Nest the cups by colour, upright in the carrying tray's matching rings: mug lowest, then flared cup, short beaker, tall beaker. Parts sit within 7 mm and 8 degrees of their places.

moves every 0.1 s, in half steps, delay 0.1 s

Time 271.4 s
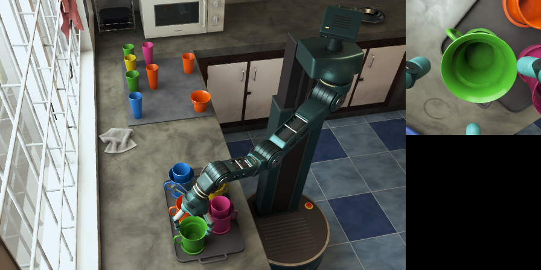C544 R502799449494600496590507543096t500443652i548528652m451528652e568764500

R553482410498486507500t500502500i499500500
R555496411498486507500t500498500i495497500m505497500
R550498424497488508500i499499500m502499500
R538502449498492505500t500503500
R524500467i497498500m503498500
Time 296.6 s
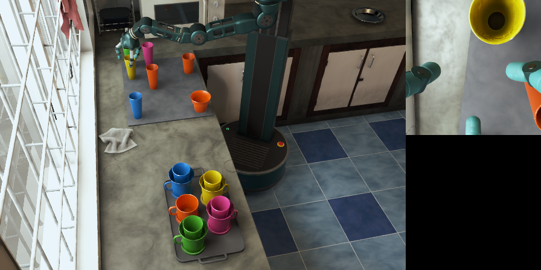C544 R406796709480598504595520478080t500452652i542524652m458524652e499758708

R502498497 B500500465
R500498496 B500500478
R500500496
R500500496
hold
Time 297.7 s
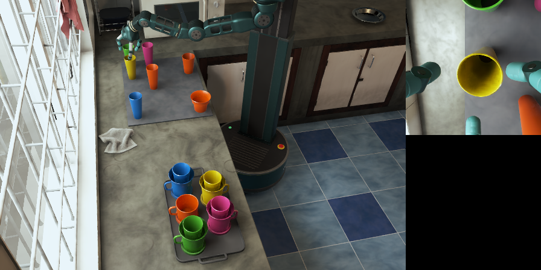C544 R405797722480598506594521472080t500452652i542524652m458524652e498759714

R501552503t500503500i498499500m502499500
R500544500t500508500i493496500m507496500
R500528500t500512500i490494500m510494500
Rt500512500i490494500m510494500
Rt500510500i490494500m510494500
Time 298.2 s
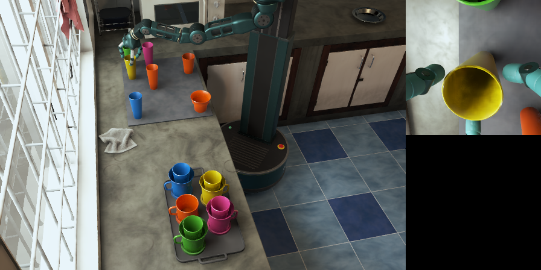C544 R406809722480598506594521473064t500461652i535520652m465520652e499764714

R500500500t500502499i497498499m503498499
Rt500505498i493496497m508496497
Rt500508497i489493496m512493496
hold
R501498498m511494497
R502490496
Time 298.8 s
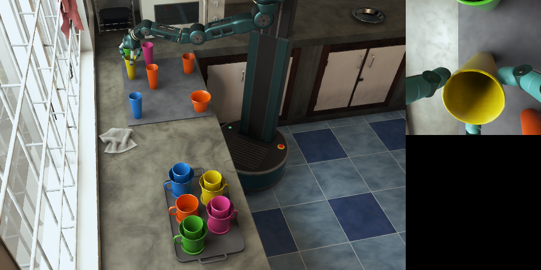C544 R406809722480598506594521473057t500464652i532519652m467519652e499764714

R505478491
R510456472500496500500
R519438449500494500500
R530420425500492500500
R537410411501490498500
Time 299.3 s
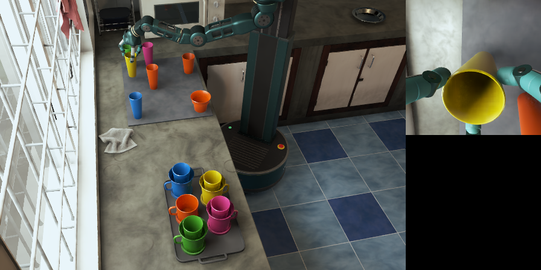C544 R409797713480598505595521476057t500464652i532519652m467519652e500766709

R539404403499488497500
R540404401499488497500
R539408398499488497500
R538416396499488497500
R534436403498488499500
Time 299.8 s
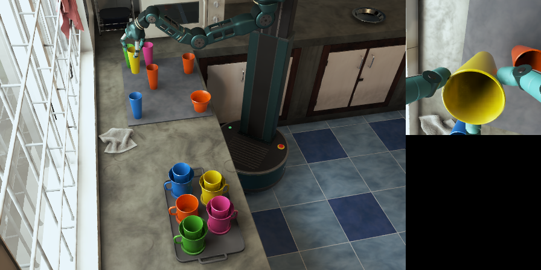C544 R419773687481598502597520486057t500464652i532519652m467519652e500759695

R531460415500488500500
R522482439501492498500
R514496464499496497500
R506500485498498499500
R503500495
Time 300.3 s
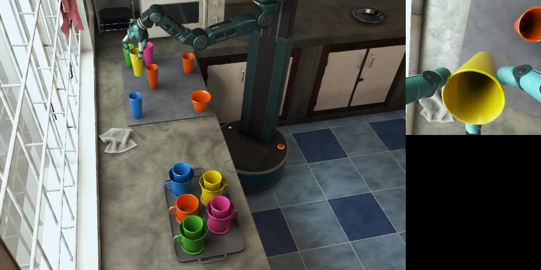C544 R424768673481598501598519493057t500464652i532519652m467519652e501756688

hold
hold
hold
B500500506
B500500517
B500500531
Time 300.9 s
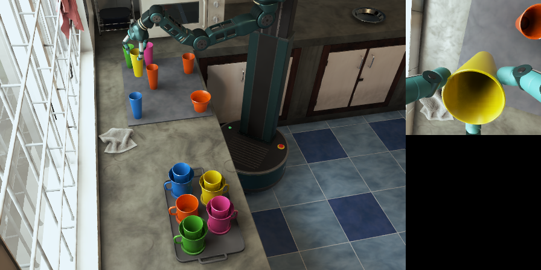C544 R425768670481598500598519494057t500464652i532519652m467519652e502756686

R502500496 B500500543
B500500554
R502500497 B500500564
R502498497 B500500571
B500500576
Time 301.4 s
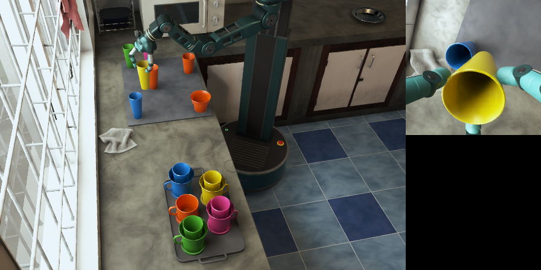C544 R439768643481598497598519511057t500464652i532519652m467519652e510756674

B500500580
B500500582
B500500582
B500500579
B500500574
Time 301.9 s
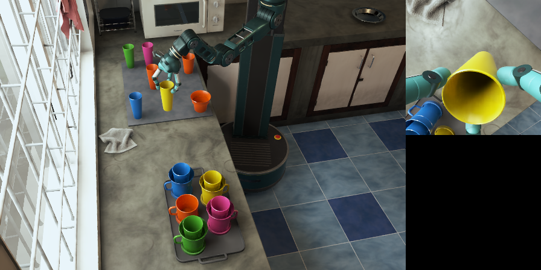C544 R474768600483598492589519541057t500464652i532519652m467519652e534756650

B500500567
B500500558
R498500501 B500500548
B500500537
R497500503 B500500525
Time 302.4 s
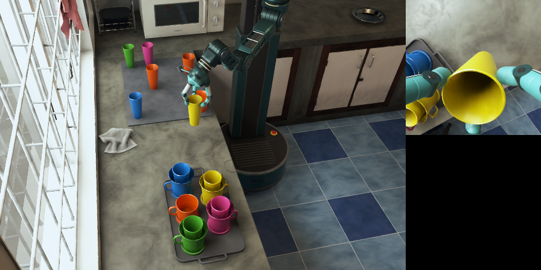C544 R502768580485598488579519558057t500464652i532519652m467519652e551756641

B500500512
R497500503 B505500502
R496500501 B515500499
B528500499
B540500499
